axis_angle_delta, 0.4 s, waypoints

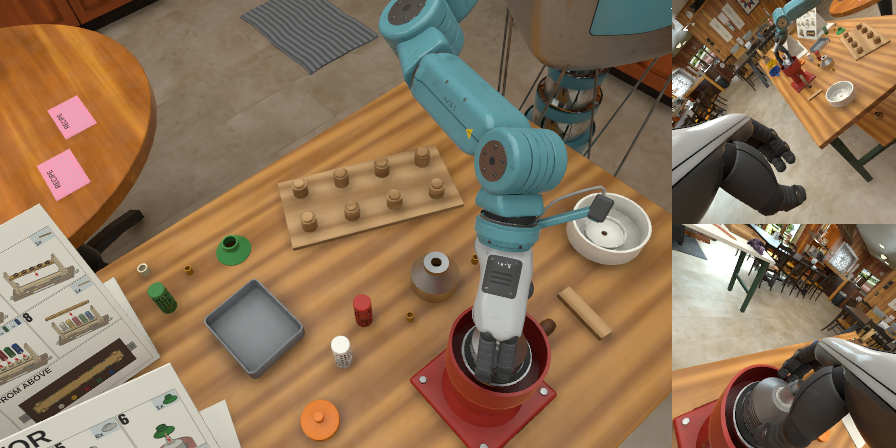R 654 -448 184, 9 8 -99, 84 -54 3, 61, tips 15 9 125, 24 85 126, 6 84 125. L 474 262 336, 0 0 -100, -50 87 0, 28, tips 15 -26 124, 24 -68 125, 6 -68 125. Base. Camera 863 -625 788, -57 2 -82, 17 98 -10

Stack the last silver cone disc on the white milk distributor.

right position: 0.0 0.0 0.0; gripper: 6.8; thumb: 0.0 -0.4 0.0; index: 0.0 0.3 0.0; middle: 0.0 0.3 0.0
left rotation: -0.75 0.64 -0.19 0.1
base: 0.0 0.0 0.0
